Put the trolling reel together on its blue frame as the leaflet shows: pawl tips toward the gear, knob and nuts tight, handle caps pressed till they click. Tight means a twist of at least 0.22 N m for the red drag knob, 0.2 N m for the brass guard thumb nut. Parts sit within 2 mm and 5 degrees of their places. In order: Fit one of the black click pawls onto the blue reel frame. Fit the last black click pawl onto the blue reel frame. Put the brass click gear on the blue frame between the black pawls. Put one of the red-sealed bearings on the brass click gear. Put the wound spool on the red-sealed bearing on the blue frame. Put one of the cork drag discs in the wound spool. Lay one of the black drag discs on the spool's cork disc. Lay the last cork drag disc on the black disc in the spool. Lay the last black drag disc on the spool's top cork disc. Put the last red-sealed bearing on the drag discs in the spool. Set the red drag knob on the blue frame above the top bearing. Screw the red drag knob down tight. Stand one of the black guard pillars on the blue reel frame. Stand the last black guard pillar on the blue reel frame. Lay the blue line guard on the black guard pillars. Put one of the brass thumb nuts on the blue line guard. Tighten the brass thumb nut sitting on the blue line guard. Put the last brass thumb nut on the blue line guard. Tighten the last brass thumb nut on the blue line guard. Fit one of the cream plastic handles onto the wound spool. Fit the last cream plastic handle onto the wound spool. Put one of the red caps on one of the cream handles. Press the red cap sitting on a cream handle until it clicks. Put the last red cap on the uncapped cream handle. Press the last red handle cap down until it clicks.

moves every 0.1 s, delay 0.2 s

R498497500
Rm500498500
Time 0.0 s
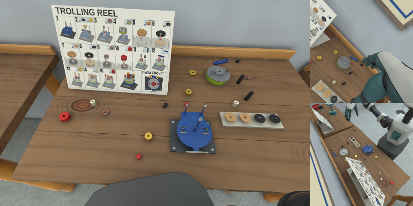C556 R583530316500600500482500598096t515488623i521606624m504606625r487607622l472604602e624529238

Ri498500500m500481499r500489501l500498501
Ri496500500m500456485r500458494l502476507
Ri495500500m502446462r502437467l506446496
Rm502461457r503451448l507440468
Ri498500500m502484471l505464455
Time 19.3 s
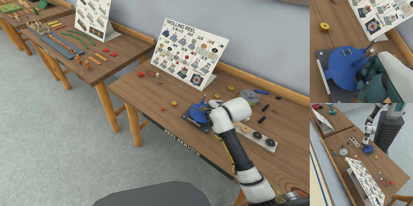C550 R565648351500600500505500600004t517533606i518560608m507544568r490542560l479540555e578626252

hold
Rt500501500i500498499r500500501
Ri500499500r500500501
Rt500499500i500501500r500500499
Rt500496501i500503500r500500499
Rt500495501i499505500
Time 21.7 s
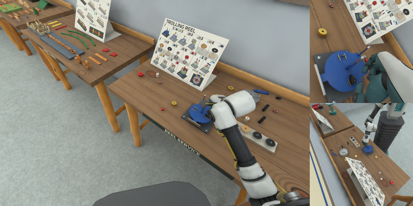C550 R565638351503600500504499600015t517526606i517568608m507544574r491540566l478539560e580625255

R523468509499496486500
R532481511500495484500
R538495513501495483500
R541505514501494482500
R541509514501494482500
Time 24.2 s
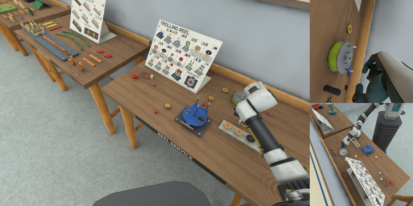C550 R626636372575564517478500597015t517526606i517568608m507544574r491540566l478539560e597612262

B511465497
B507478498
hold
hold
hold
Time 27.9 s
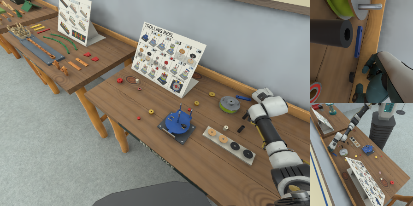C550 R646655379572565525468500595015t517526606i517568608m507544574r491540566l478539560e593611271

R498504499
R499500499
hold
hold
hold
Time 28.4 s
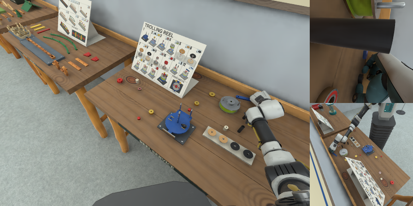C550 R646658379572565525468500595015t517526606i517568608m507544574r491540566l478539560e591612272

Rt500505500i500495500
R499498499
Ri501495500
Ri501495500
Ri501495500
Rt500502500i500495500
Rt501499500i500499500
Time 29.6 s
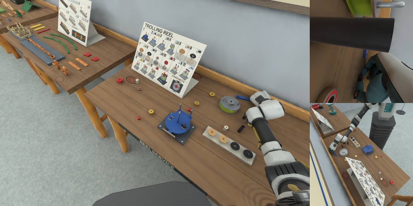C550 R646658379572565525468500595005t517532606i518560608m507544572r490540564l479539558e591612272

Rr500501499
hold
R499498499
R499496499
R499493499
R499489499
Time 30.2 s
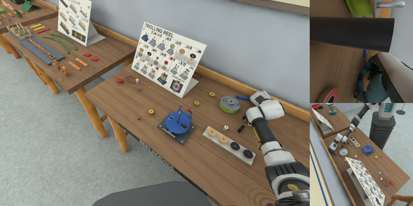C550 R646658379572565525468500595004t517533606i518560608m507544569r490541561l479540555e591612272

R498483498
R496476497500502499500
R490471490500506499500
R480470480500510500500
R471474471500514500500
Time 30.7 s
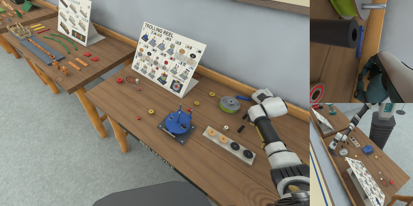C550 R645651378573564523469500595004t517533606i518560608m507544569r490541561l479540555e595610268

R466480467500518500500
R464486465500520500500i501496498m500500499r499501499l500500499
R465490466500521500500t500502499
R467490468500521500500m500500498r500501498l500501498
R467490468499521500500t500503499
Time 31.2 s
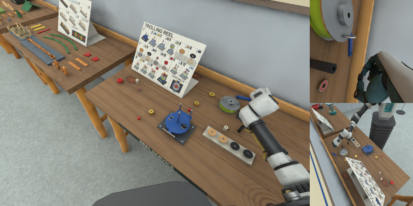C550 R632641364576564505493500600004t517533606i518559608m507544568r490541561l479540555e597612259

R466490467499521500500m500501498r500501498
R465490466499521500500l500500499
R465490465499519500500
R463492464499518500500
R468496468499515500500
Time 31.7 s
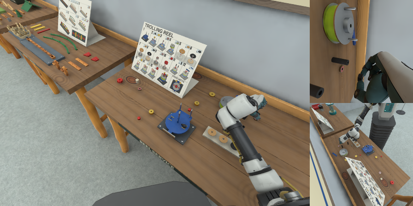C550 R614636345573564476532499595004t517533606i519559608m507545565r490542558l478541553e579625257

R477501478499510500500
R486503487499505500500
Rt500502499m500500499r500500499
R498500499t500501499i500498499m500499500r500499500
Rm500499502r500499501l501500501
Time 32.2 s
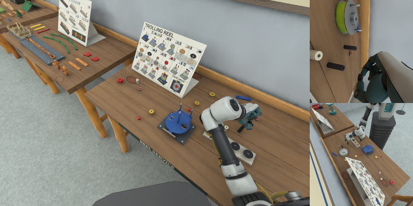C550 R603636332567564463548500588004t517533606i519559608m507545565r490542558l478541553e569630255

Rr500499502
Rl501500502
hold
R499499500
hold
hold
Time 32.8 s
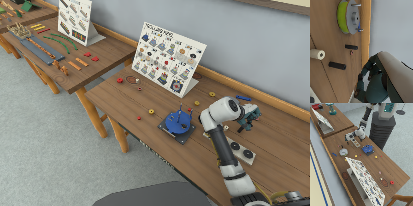C550 R602636332567564463549500587004t517533606i518560608m507544567r490541560l479541555e568630255

hold
B499502500
B496507500
R498498499 B491516500
B486524501
B481532501
B478539500
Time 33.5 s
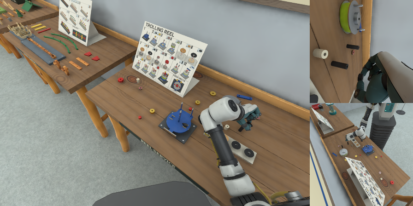C550 R601637331567564462549501587004t517533606i518560608m507544567r490541560l479541555e566630254

B475543500
B473546501
B472548501
B472549501
B472548501
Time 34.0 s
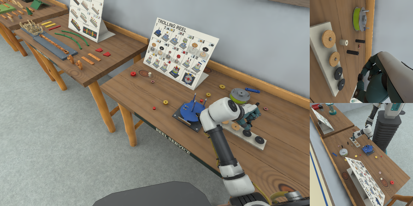C550 R602636332567564463549500587004t517533606i518560608m507544567r490541560l479541555e568630255

B474545501
B477540501
B480535500
B483528500
B488521500
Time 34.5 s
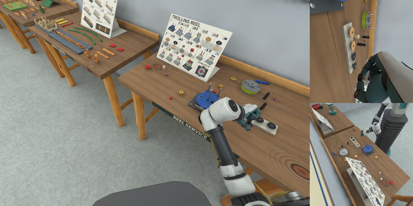C550 R603636332567564463549500587004t517533606i518560608m507544567r490541560l479541555e568630255

B493513501
hold
hold
R500500502500501500500
hold
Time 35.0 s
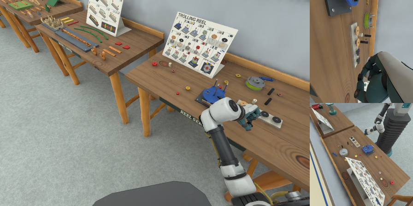C550 R603636333567564463548500587004t517533606i518560608m507544567r490541560l479541555e570630256

hold
hold
hold
hold
hold
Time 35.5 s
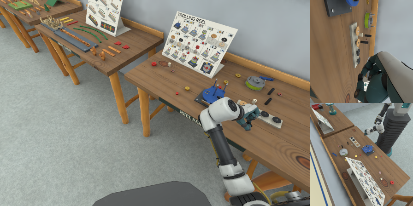C550 R602636332567564462549500587004t517533606i518560608m507544567r490541560l479541555e568630256

hold
R500499504500502500500
R502502509500505500500
R504513516500509500500
R506525520500513500500
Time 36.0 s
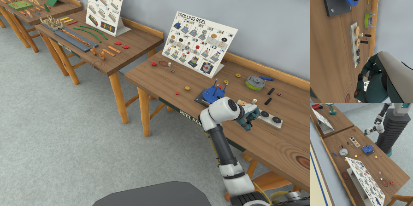C550 R602637333566564461551500586004t517533606i518560608m507544567r490541560l479541555e567630259

R507532522500516500500
R507534520500515500500
R504529513500510500500
R501521505501505500500t500502498i500497499
R499510500l500500499
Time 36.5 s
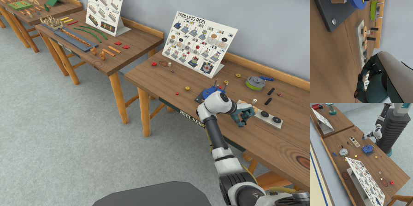C550 R605649342556564447568501573004t517533606i518560608m507544567r490541560l479541555e562627271

Rt500501499
hold
Rm500500501l500500501
hold
R500499499498500497500
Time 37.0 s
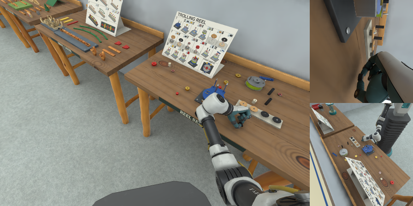C550 R606655343554565445571500570004t517533606i518560608m507544567r490541560l479541554e560627273

R500501499495501491500
R499502499494501490500
R499503499
R499502499499500498500
R499502499
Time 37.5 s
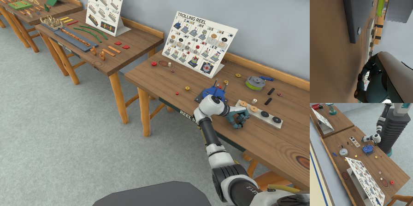C550 R606656343559555441572497569004t517533606i518560608m507544568r490541560l478541555e558627275

R499502499
R500501499
R500501499
hold
hold
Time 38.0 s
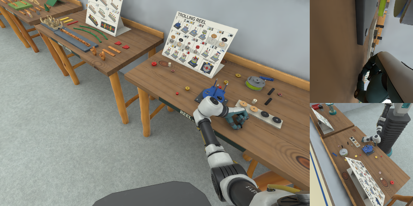C550 R606658343559555441572497569004t517533606i518560608m507544568r490541560l478541555e557627275

R499498499
hold
Ri500498499
R499498499i500499500
R499496499t500499500i500501500
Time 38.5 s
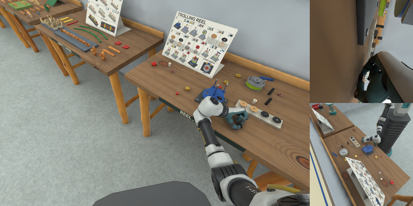C550 R606658343559555441572497569004t517533606i518560608m507544568r490541560l478541555e557627275

R499494499t500496502i500503500
R499491499t500494501i500505499
R499483499501501501500t500492501i499507500m500500503r500500502l500500502
R500476499503501502500t500496499i499505500m500500504r500499504l501498503
R501476499506501506500t500499499m500500505r500499505
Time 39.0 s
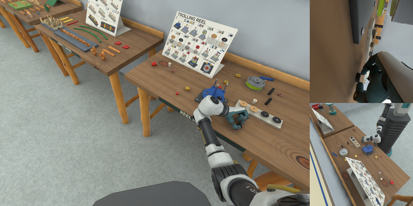C550 R606655343559555441572497569013t517527607i518566608m507544569r490541560l478541555e558627275

R501480498510502509500r500499503l500499503
R500483498512503512500r500500502
R500484499514503513500l500500501
R500485499514503513500
R500487499514503513500
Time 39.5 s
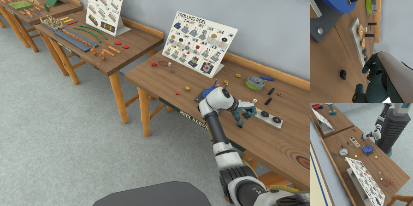C550 R606647343548571449575498566015t517526606i517568608m507544574r490540565l478539559e563626273

R498491501514503513500
R497495502515503512500
R497500501515503512500
R499504500515503512500
R500507498515503513500
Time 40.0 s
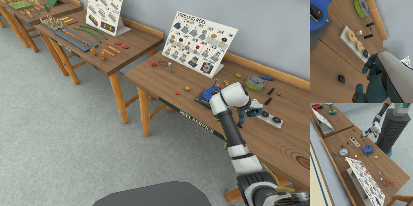C550 R605644344527591468578498562015t517526606i517568608m507544574r490540566l478539559e574624268

R501508498515503512500
R501509497515502511500
R500510498513502510500
R499511498509502508500
R499510499506501505500
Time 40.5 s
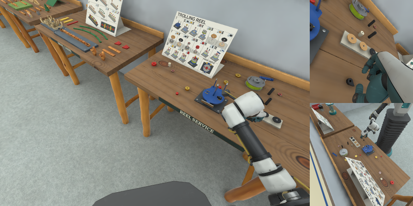C550 R604649344505600494582499558015t517526606i517568608m507544574r490540566l478539559e593617254

R499506500m500500501
hold
R499499500
hold
hold
R499501500500494500500
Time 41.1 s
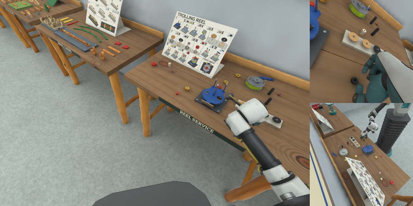C550 R604653344500600500582500557015t517526606i517568608m507544574r490540566l478539559e596615250

R498503501500487500500
R497507501500483500500
R498510501501484500500
R498512501500490500500
R498512500500496500500
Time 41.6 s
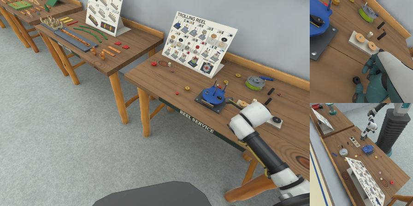C550 R604656345500600500569500572015t517526606i517568608m507544574r490540566l478539559e601611247

R498509501
R500505500
hold
R499500500
hold
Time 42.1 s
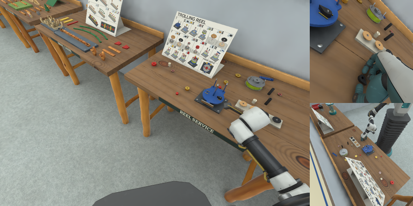C550 R604660345500600500566500575015t517526606i517568607m507544574r490540566l478539559e599613246

hold
Rt500505500i500496500
hold
Ri500496500
Ri500496501
Rt500501500i500496501
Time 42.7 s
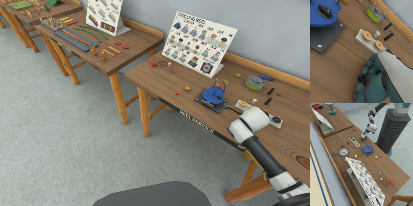C550 R604660345500600500567500575009t517530606i518564607m507544574r490540566l478539559e599613246

Rt500502500i500496500
Rt501503500i501495500
Rt501499500i500499500
Rt500501499i500498499m500500498r500500499l500500499
R499500499t500503498i500497498m500500497r500500497l501500497
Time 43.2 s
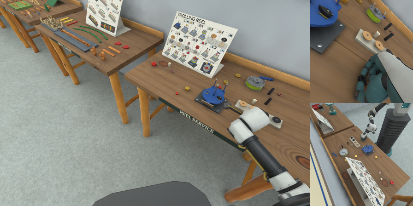C550 R604660345500600500567500575005t517532606i518560608m507544574r490540566l478539559e599613246

Rt500504498m500500497
Rm500500497r500500497l501501497
Rt500503499i500497499m500500497r500500497
Rm500500497l500500498
Rm500500497r500500497l500500498
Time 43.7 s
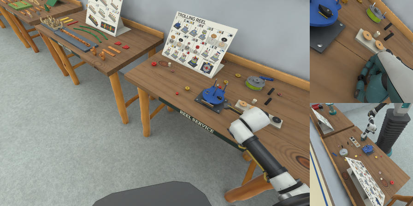C550 R604660345500600500567500575004t517533606i518560607m507544571r490540562l479539556e599613246

hold
R499498500m500500497r500501498l500501498
R499497500500499500500
R499494500t500501499m500501498r499501499l500501499
R499490500i500497500m500501500r499501500l500501501
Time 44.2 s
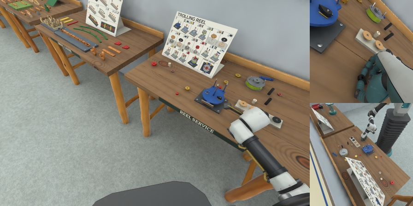C550 R604660345500600500567500575004t517533606i518560607m507544566r490540559l479540553e599613246

R494485502m500500502r500501501l500500501
R486479504500498500500r500500502l500500502
R474474508500496500500i501497498m500499502
R463470511500493500500
R456469514500492500500
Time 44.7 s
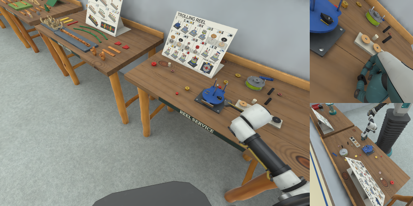C550 R600653346500600500565500576004t517533606i518560608m507544567r490541559l478541554e599613248

R453468517500490500500
R456468521500489500500
R461466526500489500500
R469465532499489500500
R477465539500488500500
